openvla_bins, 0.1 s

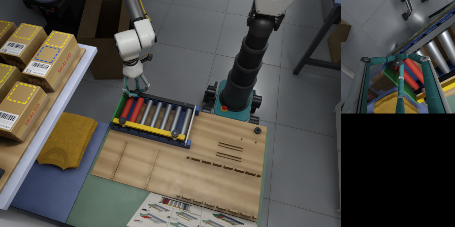R -145 -98 1098, 2 49 87, 9 87 -49, 19, tips 0 -15 198, 12 -4 197, -9 18 198. Base. Camera 1765, -2 -49 -87

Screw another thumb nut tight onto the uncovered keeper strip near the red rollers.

128 128 128 128 128 128 26 128 126 129 131 128 129 125 132 129 128 128 128
